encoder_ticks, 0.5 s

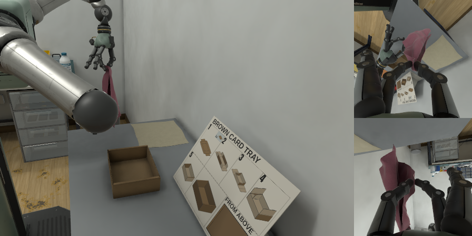R joints 64 51 -117 129 6 -12 -41, 349 40 156, 20 87 -44, -97 22 0, 0, tips 0 -8 147, 23 78 145, 0 10 148, -23 87 141. L joints 120 48 -103 130 -67 25 28, 404 118 342, -4 -29 -96, 86 48 -19, 0, tips 0 10 146, 23 -89 140, 0 -8 148, -23 -78 145. Torso joints 793. Base. Camera 228 -1029 670, 39 80 -45, 91 -40 8
2780,2632,716,3519,2118,1907,1586,0,0,-8,147,23,78,145,0,10,148,-23,87,141,3411,2596,874,3523,1291,2336,2368,0,0,10,146,23,-89,140,0,-8,148,-23,-78,145,793,0,0,2048

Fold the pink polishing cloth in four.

2848,2632,726,3537,2017,1868,1657,0,0,5,141,23,79,145,0,-7,141,-23,87,141,3388,2644,864,3513,1309,2332,2548,0,0,-2,142,23,-89,140,0,9,141,-23,-78,145,792,0,0,2048
